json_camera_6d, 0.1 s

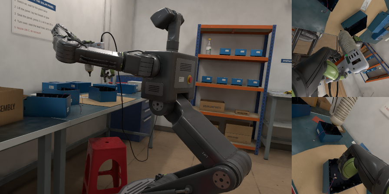R -277 -111 1499, -20 98 8, -96 -17 -22, 0, tips 21 44 80, 18 48 124, 6 43 75, -10 40 66, -22 39 60. L -313 -289 1301, 69 -25 68, -12 -97 -23, 49, tips 15 -14 125, 21 -79 126, 4 -78 125, -13 -77 122, -28 -71 109. Base. Camera 965, 7 -99 -12
{"right": {"position": [-0.277, -0.111, 1.499], "rotation": [0.203, 0.123, -0.971, -0.959, -0.173, -0.222], "gripper": 0.000, "thumb": [0.021, 0.044, 0.080], "index": [0.018, 0.048, 0.124], "middle": [0.006, 0.043, 0.075], "ring": [-0.010, 0.040, 0.066], "little": [-0.022, 0.039, 0.060]}, "left": {"position": [-0.313, -0.289, 1.301], "rotation": [-0.719, -0.077, 0.691, -0.118, -0.966, -0.231], "gripper": 0.049, "thumb": [0.015, -0.014, 0.125], "index": [0.021, -0.079, 0.126], "middle": [0.004, -0.078, 0.125], "ring": [-0.013, -0.077, 0.122], "little": [-0.028, -0.071, 0.109]}, "base": [0.000, 0.000, 0.000]}

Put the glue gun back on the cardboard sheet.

{"right": {"position": [-0.283, -0.110, 1.496], "rotation": [0.203, 0.126, -0.971, -0.961, -0.165, -0.222], "gripper": 0.000, "thumb": [0.021, 0.044, 0.081], "index": [0.018, 0.047, 0.125], "middle": [0.006, 0.043, 0.075], "ring": [-0.010, 0.039, 0.067], "little": [-0.022, 0.039, 0.060]}, "left": {"position": [-0.320, -0.287, 1.297], "rotation": [-0.718, -0.077, 0.692, -0.126, -0.963, -0.238], "gripper": 0.034, "thumb": [0.015, -0.026, 0.124], "index": [0.021, -0.071, 0.125], "middle": [0.004, -0.071, 0.124], "ring": [-0.013, -0.075, 0.121], "little": [-0.028, -0.072, 0.109]}, "base": [0.002, -0.008, 0.000]}
